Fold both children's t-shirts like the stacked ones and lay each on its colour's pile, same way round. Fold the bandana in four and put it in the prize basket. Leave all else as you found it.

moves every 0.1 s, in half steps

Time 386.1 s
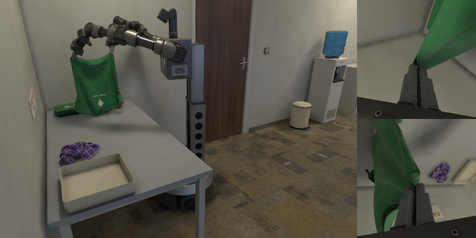C521 R368548736495584446586476454003e406499826 L306548703439568541536570439002e410511657

hold
hold
hold
hold
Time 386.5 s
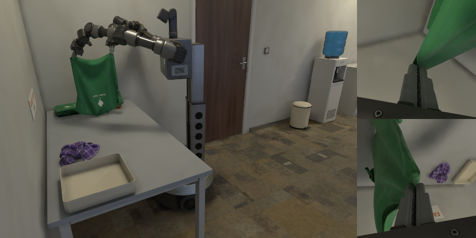C521 R368548736495584446586476454003e406499826 L306548702439568541536570439002e410511657

hold
hold
hold
hold
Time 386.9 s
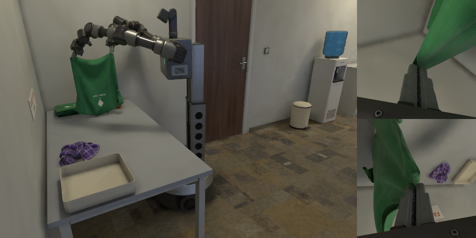C521 R368548736495584446586476454003e406499826 L306548703439568541536570439002e410511657

hold
hold
hold
R520504510 L514504509
R540510523 L529510516500502500500
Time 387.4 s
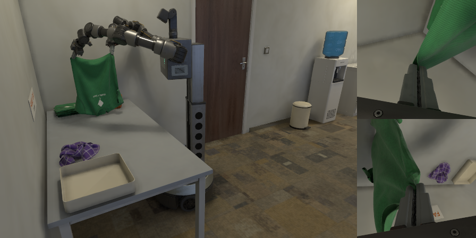C521 R369549736495584446586476454003e406500827 L306549703439568541536570439002e411510656

R554512532 L541512521
R553514530 L541512521e506480460
R539528521 L531526517
R522544511e506518518 L518544510
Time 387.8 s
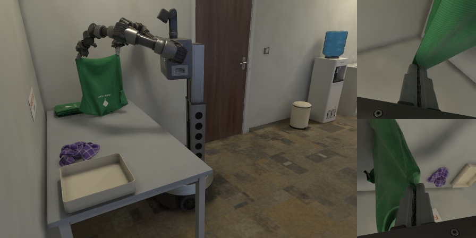C521 R378551742494584446586476454003e411504835 L313551707439568541536570438002e411507647

R511556506502500498500 L509558506
R505556503 L504558501
R497544495 L498544491
R487528485 L489528483
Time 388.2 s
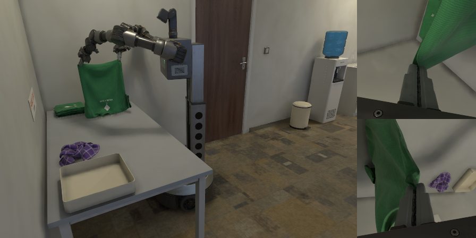C521 R380562743495585447585476454003e410508837 L315562708439568542536570439002e410511644

R480518477 L480518477
R477518475 L477518475
R477516473 L477516473
R478514471 L478514471
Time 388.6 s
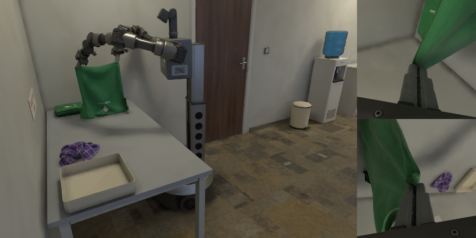C521 R376566738495585447586476454003e405509832 L311566703439568542536570438002e409515644

R480512471 L480510471
R482510471 L481510473
R490506481 L490508481
R495502493
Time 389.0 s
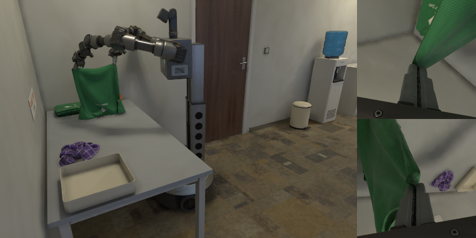C521 R372568733495585447586476454003e401509827 L307568698439568542536570439002e408518644

hold
hold
hold
L500498500
